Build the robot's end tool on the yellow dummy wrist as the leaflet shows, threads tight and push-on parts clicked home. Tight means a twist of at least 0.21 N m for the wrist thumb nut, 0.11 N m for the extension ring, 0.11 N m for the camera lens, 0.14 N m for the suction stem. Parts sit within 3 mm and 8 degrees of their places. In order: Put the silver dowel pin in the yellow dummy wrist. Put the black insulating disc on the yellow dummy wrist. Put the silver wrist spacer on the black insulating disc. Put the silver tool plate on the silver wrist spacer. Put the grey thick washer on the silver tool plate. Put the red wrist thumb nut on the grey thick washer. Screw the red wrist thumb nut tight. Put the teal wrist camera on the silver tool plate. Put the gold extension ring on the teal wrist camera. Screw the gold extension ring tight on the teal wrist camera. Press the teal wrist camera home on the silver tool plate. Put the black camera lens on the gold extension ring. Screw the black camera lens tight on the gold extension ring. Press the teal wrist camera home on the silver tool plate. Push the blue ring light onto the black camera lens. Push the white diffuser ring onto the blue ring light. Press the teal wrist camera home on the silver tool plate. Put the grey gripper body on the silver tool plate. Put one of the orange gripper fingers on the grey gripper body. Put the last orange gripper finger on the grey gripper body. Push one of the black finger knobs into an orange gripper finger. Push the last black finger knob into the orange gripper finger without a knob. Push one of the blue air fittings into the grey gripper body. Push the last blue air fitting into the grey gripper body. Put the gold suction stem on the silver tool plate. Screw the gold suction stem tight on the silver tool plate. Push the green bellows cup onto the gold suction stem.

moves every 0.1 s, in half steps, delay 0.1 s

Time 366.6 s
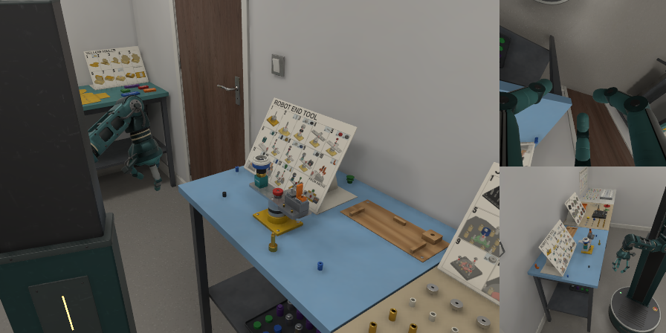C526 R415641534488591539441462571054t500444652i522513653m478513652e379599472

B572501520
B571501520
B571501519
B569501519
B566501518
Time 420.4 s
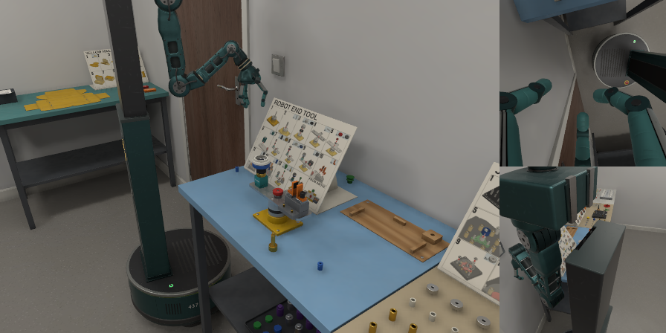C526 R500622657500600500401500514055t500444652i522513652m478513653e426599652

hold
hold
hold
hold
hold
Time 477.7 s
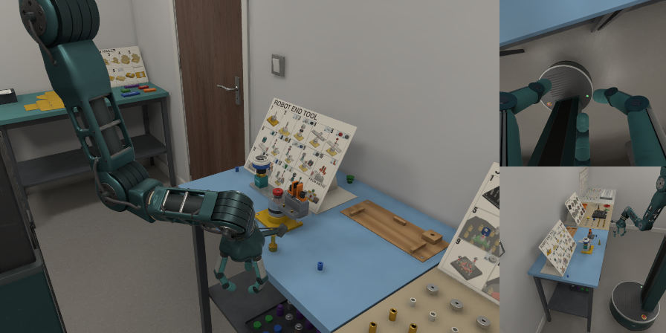C526 R498653416500600500481500402055t500444652i522513652m478513652e439597430

B549500499
B557500500
B561500500
B563500500
B561500500
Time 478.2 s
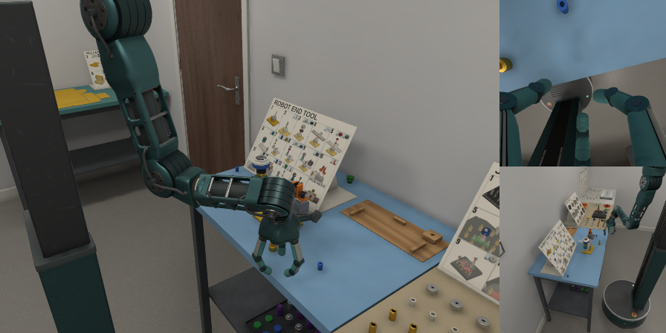C526 R523653432500600500481500402055t500444652i522513652m478513652e464597447

B557500500
B549500499
B539500499
B527500500
B514500500
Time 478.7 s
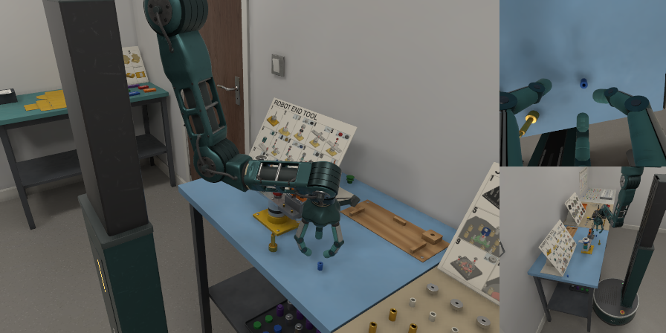C526 R546653447499600500481500402055t500444652i522513652m478513652e484597460

hold
hold
hold
hold
hold
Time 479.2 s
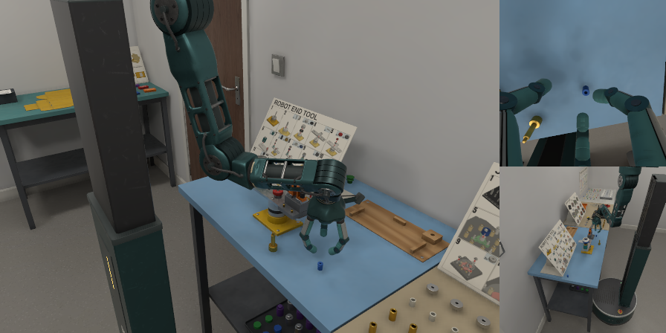C526 R547653447500600501481501402055t500444652i522513652m478513652e485597460

R502502501500510500500
R500500500500520500500
R500500498500526500500
R500502500500530500500
R500508502500530500500
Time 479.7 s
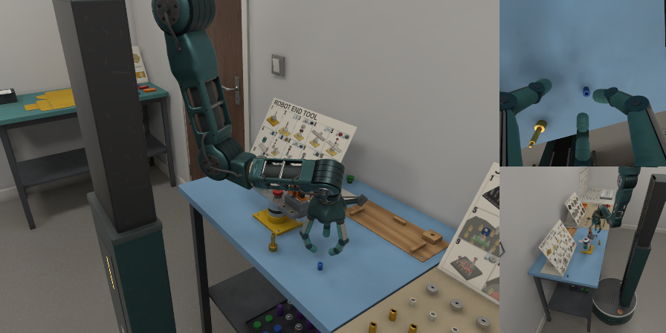C526 R547653447500600501466500406055t500444652i522513652m478513652e483598461

R502514501498526500500
R502522500498520500500
R500524500500514500500
R498516500
hold
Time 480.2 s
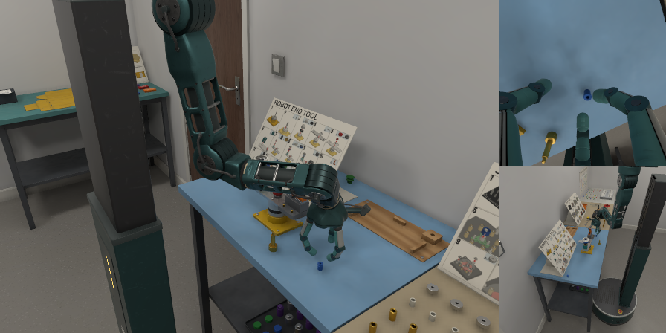C526 R547658447499600500448500414055t500444652i522513652m478513652e480598463

R500500500500500498500
hold
R500504500
R500518498
R497532497
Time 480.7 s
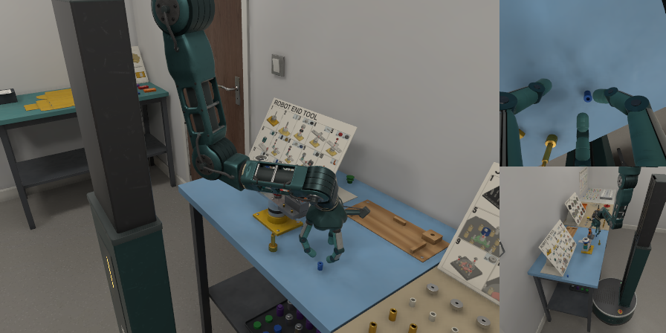C526 R547659447500600500448500415055t500444652i522513652m478513652e480598463

R498536499
R500530500500500498500
R500516500
R498506500
hold
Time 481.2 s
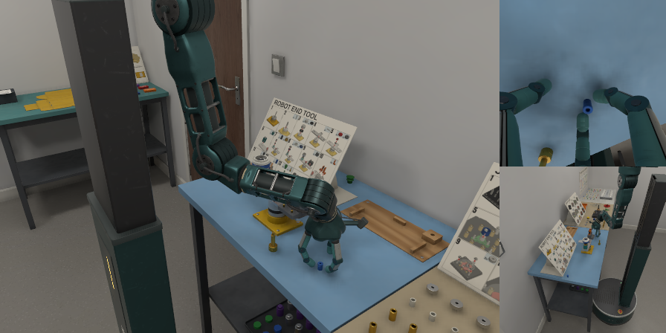C526 R547666447501600500448500415055t500444652i522513652m478513652e480598463

hold
Ri495497501m505497501
hold
Ri495497501m505497501
Ri493496499m507496499
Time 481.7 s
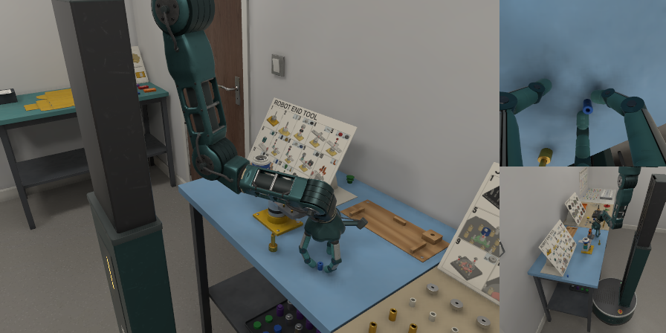C526 R547666447501600500448500415047t500444652i517510653m483510654e480598463

hold
hold
Rm503498499
Ri497498500m505497499
Ri496498499m506497498
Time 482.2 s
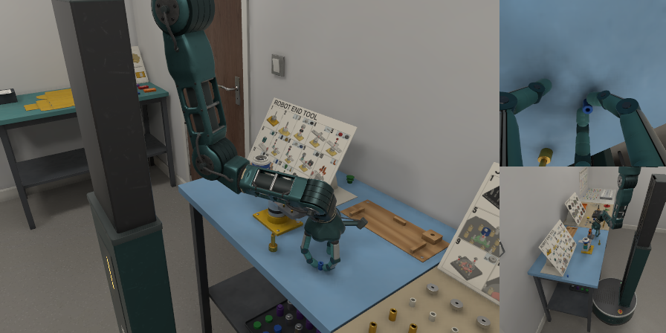C526 R547666447501600500448500415041t500444652i514508653m487508653e480598463

Ri494497499m507496498
Ri493496497m507496497
Ri492495496
R500496500m506496496
R500474500
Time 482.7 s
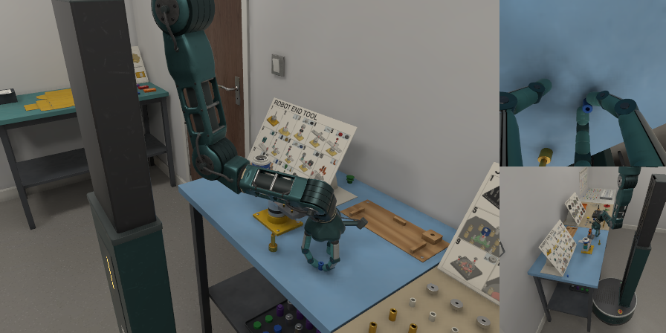C526 R547665447501600500448500415040t500444652i513507653m488507653e480598463

R499448502
R496424509500502500500
R492410517500506500500
R481408532500514500500
R472416551500520500500
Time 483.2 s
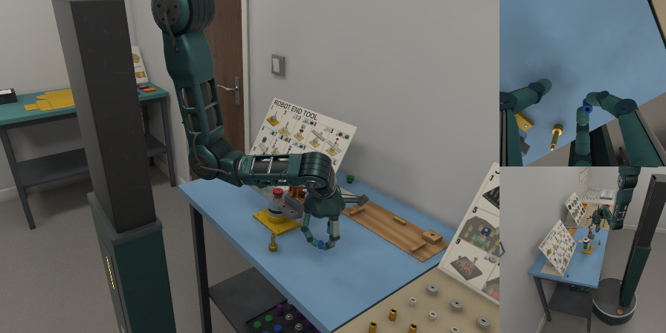C526 R545646451501600500444500417040t500444652i513507653m488507653e476599465

R464436569500526500500
R457456581500532500500
R453472584500534500500
R456486577502530500500
R467506558501522498500
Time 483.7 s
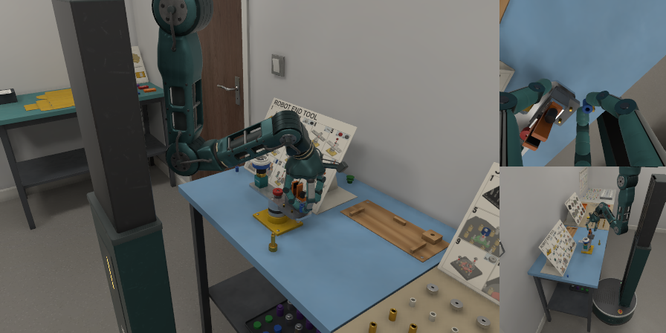C526 R533634473502600499422501437040t500444652i513507653m487507653e458599471

R481520538500516498500
R490516519
hold
R500502500
hold
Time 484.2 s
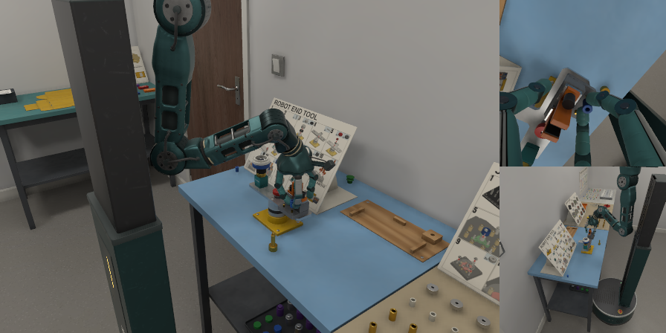C526 R531637476502600498419501441040t500444652i513507653m487507653e452598470

hold
R500504500502500501500
R500510498
R500512498
R500510500
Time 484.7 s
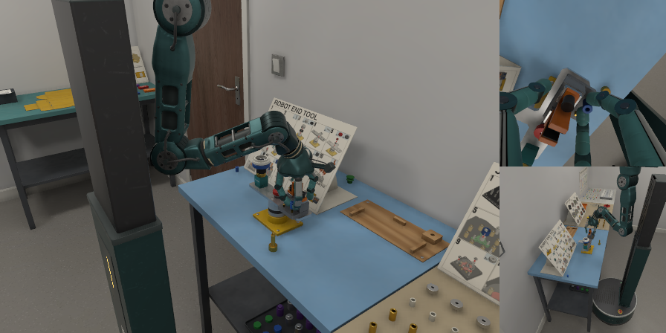C526 R531639476502600499419501441040t500444652i513507653m487507653e452598471

R500508500
R500508500
R500510500
R500510500
R500510500
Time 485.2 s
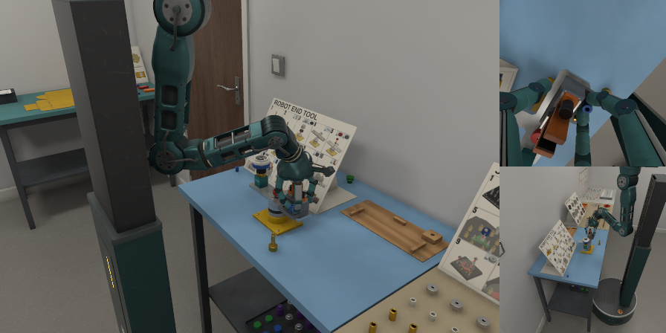C526 R531641476502600499419501441040t500444652i512507653m488507653e451598471

R500508500
R500508500
hold
Ri500500499m501500500
hold
Ri505503500m496503500
Ri505503499m495503499
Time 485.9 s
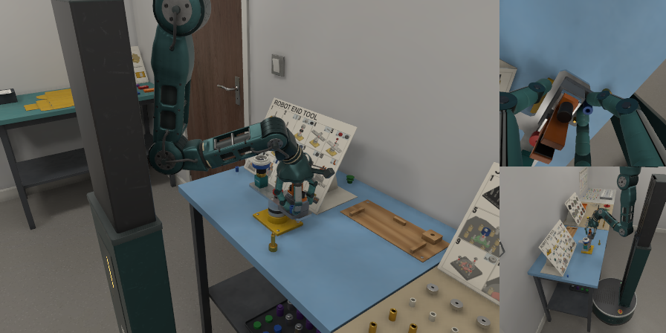C526 R531642476502600499419501441041t500444652i514508652m487507652e451598471

Ri505503499
Ri506503500m495503499
Ri508505502m493504501
Ri511506503m491505502
Rm489507504
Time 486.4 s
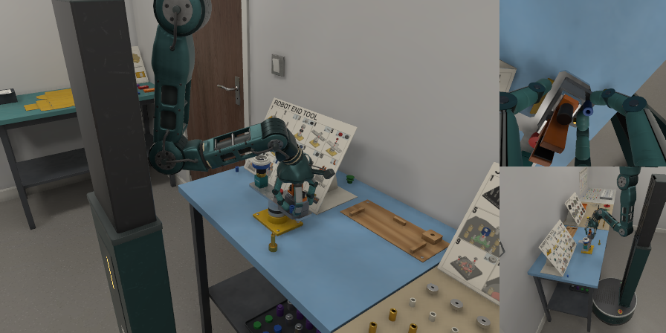C526 R531642476502600499419501441051t500444652i520512651m481511651e451598471

Ri500500501m498501502
Ri495497500m501500502
Rm502499502
R500502500498500500500m502499502
hold
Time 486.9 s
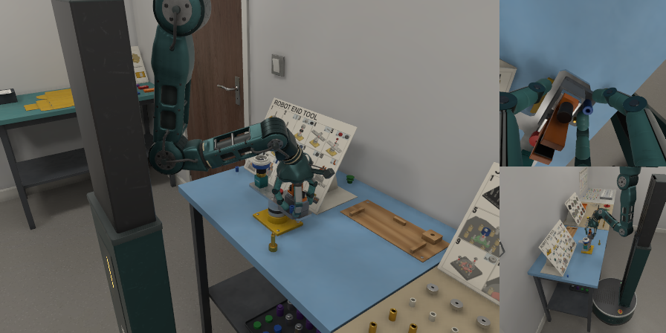C526 R531642476501600499419501441051t500444652i521512653m482511652e451598471

R502504500m498501502
Rm495503502
R502484500m493504502
R502458500m491505502
R498430509500498500500i501500500m497502500
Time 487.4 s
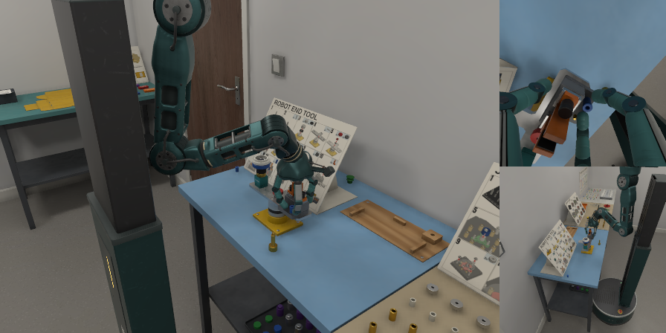C526 R531638476501600499419500441055t500444652i520512653m476514654e452598470

R491414523500494500500m501499499
R484418543500486500500m503498498
R475430562500480502500i501501500
R469448580500474502500
R467468589500472502500
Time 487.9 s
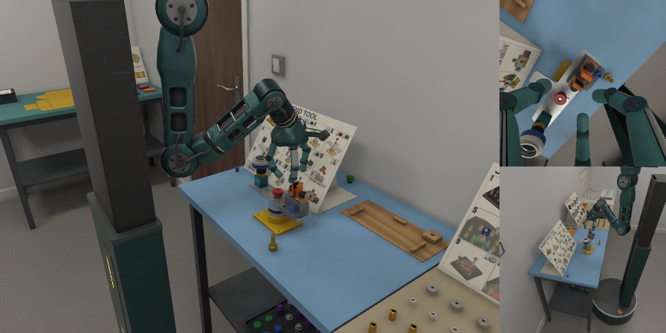C526 R526618489502600499428500430055t500444652i521512653m478513652e459599468

R464482594500470502500
R463490596500470502500
R463498596502470501500
R463502596502468501500
R463504596502468501500
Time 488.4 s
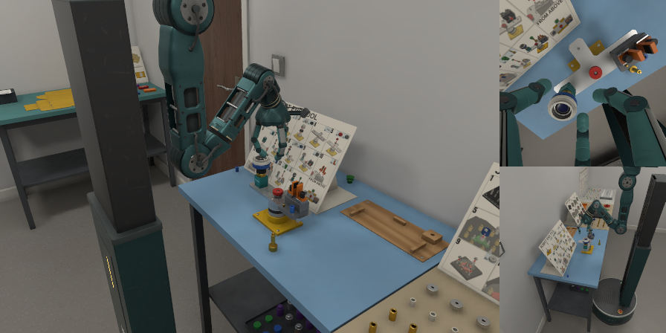C526 R516616515501600499451499413055t500444652i522513653m478513652e466599468

R463504598502470501500
R463504598502470501500
R465504598500468502500
R463504598500468502500
R463504598502468501500
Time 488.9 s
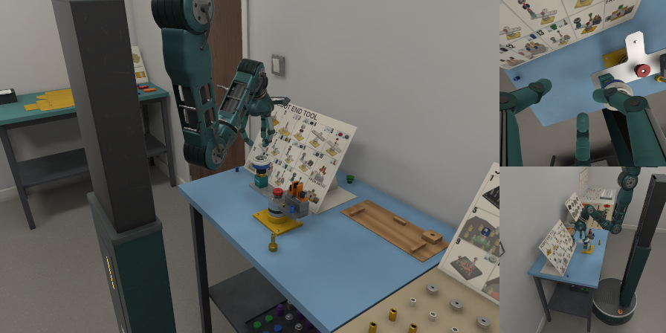C526 R505617543501600498480499402055t500444652i522513653m478513652e474598480

R463504596502468501500
R463504596502470501500
R463510596502470501500
R463516596502470501500
R465528591502470501500
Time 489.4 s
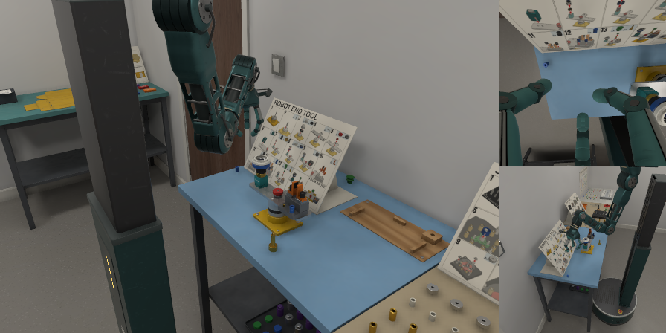C526 R496619567501600499506499400055t500444652i522513653m478513652e477594496

R468542586502472501500
R470558578502476501500
R474572567502478501500
R482584550502482501500
R487592538502488500500
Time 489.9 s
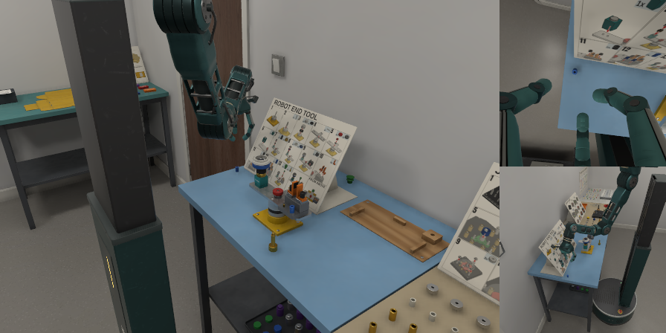C526 R488635586500600499528499404055t500444652i522513653m478513652e477590507

R490594525504492499500
R493590514
R498576507502498501500
R500558502
R502536500502500500500
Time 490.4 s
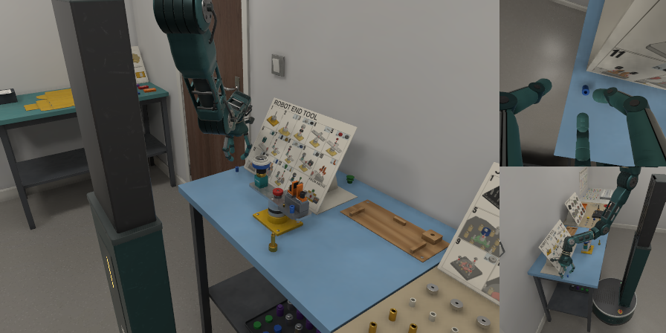C526 R487658590500600499532499405055t500444652i522513653m478513652e477588510

hold
hold
hold
R498516500
R499534502500498500500
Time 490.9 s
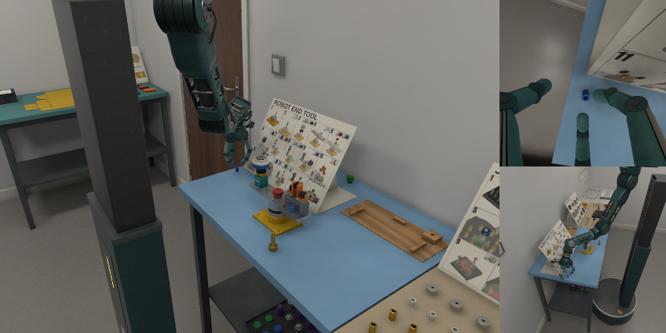C526 R487660590500600500532500405055t500444652i522513653m478513652e477588511

R499536502
R500528502
R500516500
hold
hold
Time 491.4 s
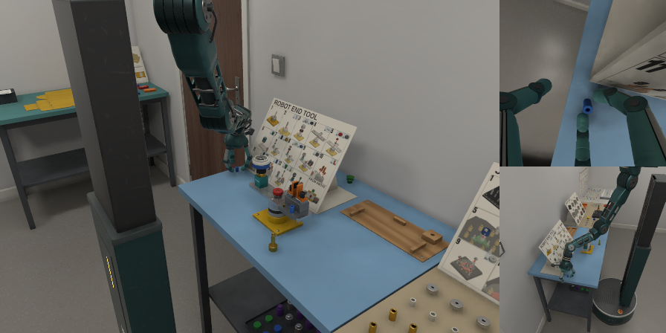C526 R486666590500600500532500405055t500444652i522513653m478513652e478587513

hold
hold
Ri494497500m505497501
hold
Ri494497500m505497501
Ri494497499m507496499
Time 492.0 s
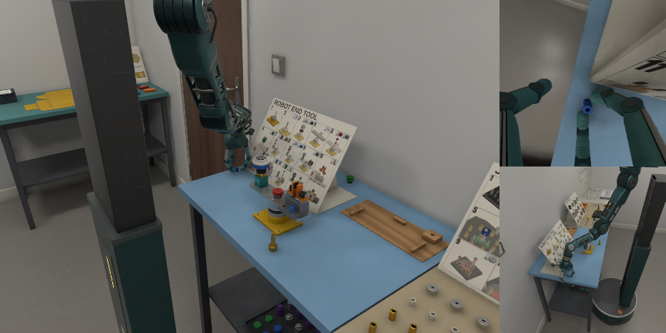C526 R486666590500600500532500405048t500444652i517510653m482510653e478587513

hold
hold
Ri498499500m503498500
Ri496498499m505497499
Ri495497499m506497499
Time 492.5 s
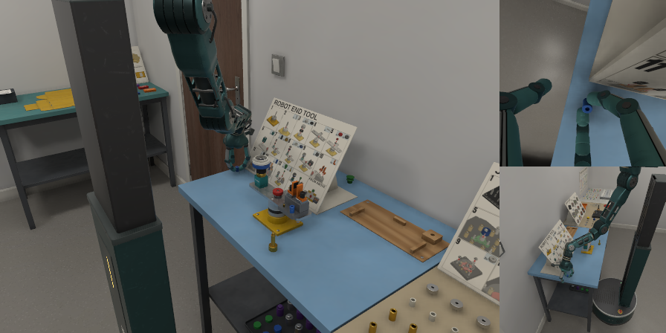C526 R486666590500600500532500405042t500444652i514508653m487508653e478587513

Ri494496498m507496497
Ri493496497
Ri492495496m506497496
R498498500
R496482499
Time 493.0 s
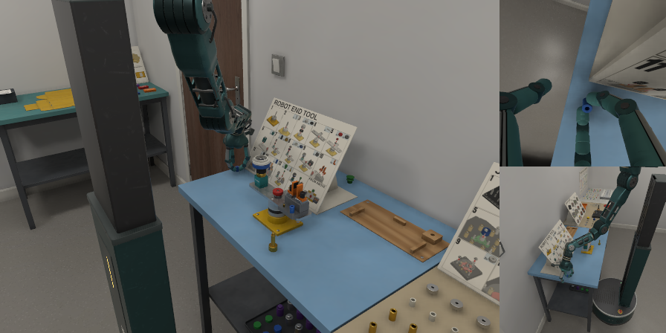C526 R486666590500600500532500405040t500444652i513507653m488507653e478587513

R484466496500498500500
R457466492500490500500
R431474489500484500500
R414484485500482500500
R409488484500480500500
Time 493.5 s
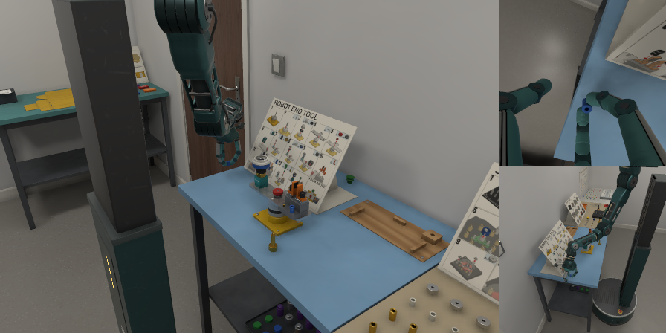C526 R473658588500600500542500409040t500444652i512507653m487507653e472590507

R409490484500480500500
R412492485500480500500
R418494486499482502500
R427494488499484502500
R440496491500488500500
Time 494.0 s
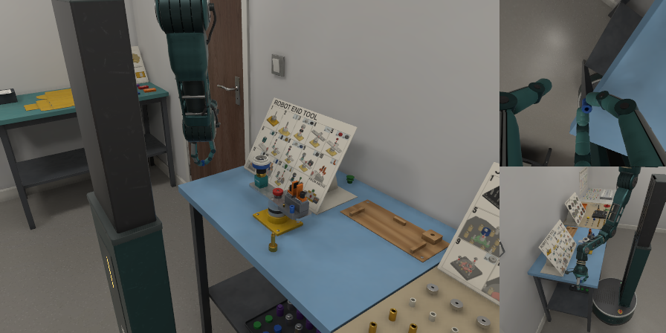C526 R450656584500600500557500418040t500444652i512507653m487507653e465592504

R455496493500490500500
R476498496
hold
R500500500
hold
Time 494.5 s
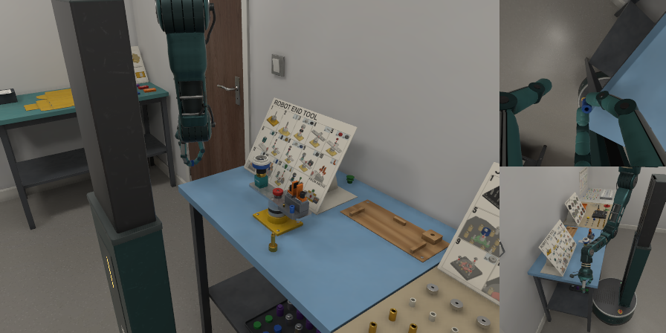C526 R444656583500600500561500420040t500444652i512507653m487507653e463592504

B500500499
B498500494
B494500483
B490500470
R500498498 B486501457
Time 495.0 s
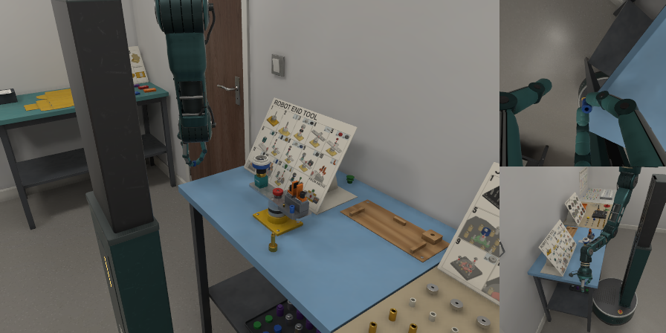C526 R448656583500600500557500418040t500444652i512507653m487507653e463592502

R501498498 B483501447
B480501439
B478501433
B476502427
R500500500 B474502424
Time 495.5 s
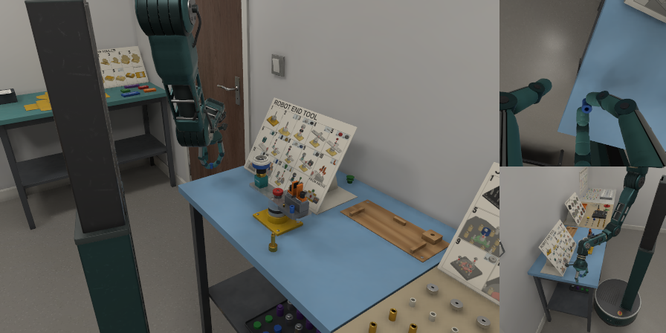C526 R467656574500600500536500407040t500444652i512507653m487507653e463592493

B474502424
B475502425
B476502428
B477502433
B480501440
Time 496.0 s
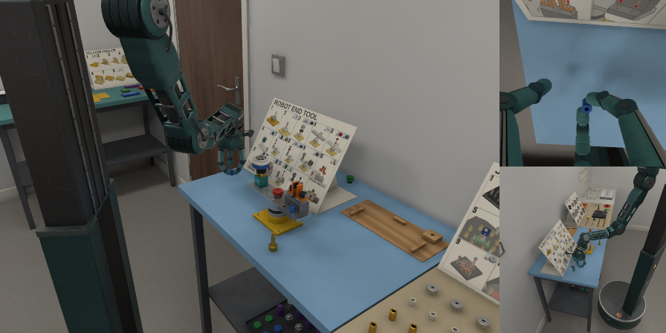C526 R487656559500600500508500400040t500444652i512507653m487507653e460592482

B483501449
B486501459
R500500502 B490501470
B495500483
R500500502
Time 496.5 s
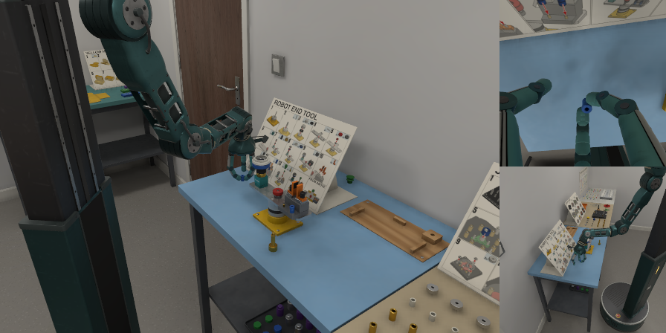C526 R494656550500600500494500400040t500444652i512507653m487507653e458592478

R500502502
hold
hold
hold
R500470485500496500500
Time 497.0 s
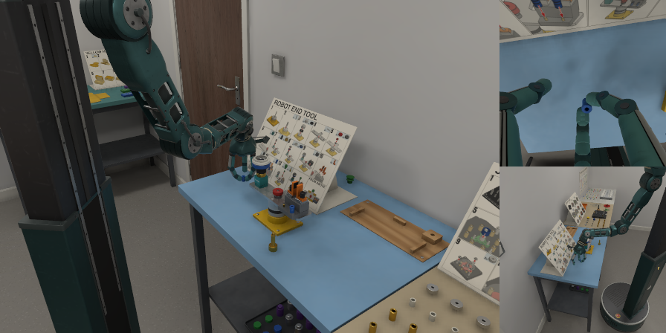C526 R494655550500600500495500400040t500444652i512507653m487507653e458592478

R505440470500490500500
R509420454500484500500
R510408444500480500500
R511400437498474500500
R509400438498464500500
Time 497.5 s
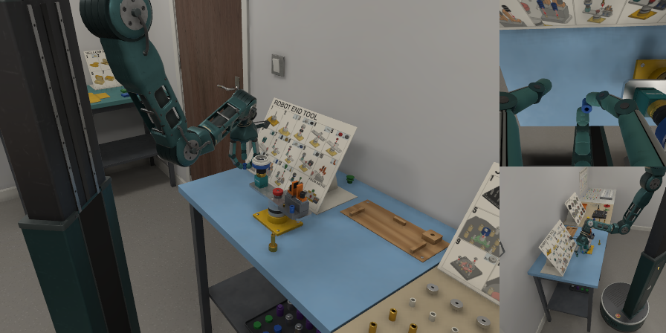C526 R496634539501600501511501401040t500444652i512507653m487507653e457594471

R510406442499448502500
R514416451498434500500
R523432486509430494500
R531448525520430489500
R535464557527432483500
